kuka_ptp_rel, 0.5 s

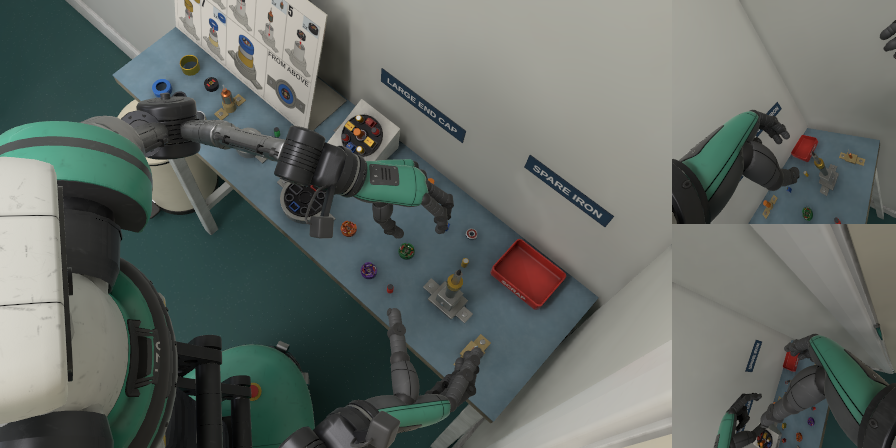R joints 17 13 -20 139 22 -82 110, 436 -10 378, 34 91 -22, 80 -40 -44, 96, tips 15 -12 123, 21 106 124, 4 106 125, -13 107 122, -28 104 102. L joints 11 43 -10 137 28 -75 41, 454 181 282, 31 -19 -93, -95 2 -32, 46, tips 15 -16 125, 24 -77 125, 6 -77 125, -10 -40 66, -22 -39 60. Torso joints 390. Base. Camera 320 -202 1166, 2 41 -91, 99 -11 -3

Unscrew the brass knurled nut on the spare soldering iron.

R: PTP_REL {A1 0.02, A2 -0.01, A3 0.00, A4 -0.06, A5 0.02, A6 0.02, A7 -0.01}
L: PTP_REL {A1 17.17, A2 -7.58, A3 -15.69, A4 -16.20, A5 -1.18, A6 -8.62, A7 -8.46}
L: GRIP(46.1)
